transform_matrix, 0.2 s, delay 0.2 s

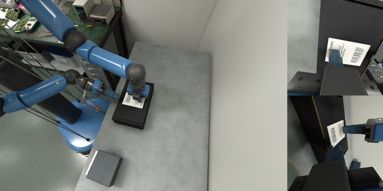R 488 64 115, 86 7 -50, 50 4 87, 6. L 613 94 100, 0 0 -100, -100 -8 0, 0. Base. Camera 758 -194 733, -19 44 -88, 94 33 -4
right matrix: -0.082 0.500 0.862 0.488 0.997 0.040 0.071 0.064 0.001 0.865 -0.501 0.115; gripper: 0.006
left matrix: 0.079 -0.997 -0.002 0.613 -0.997 -0.079 -0.001 0.094 0.001 0.002 -1.000 0.100; gripper: 0.000
base: 0.000 0.000 0.000

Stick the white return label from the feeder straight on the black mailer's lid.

right matrix: -0.080 0.497 0.864 0.473 0.997 0.040 0.069 0.009 0.000 0.867 -0.499 0.142; gripper: 0.008
left matrix: 0.079 -0.997 -0.002 0.582 -0.997 -0.079 -0.001 0.091 0.001 0.002 -1.000 0.096; gripper: 0.001
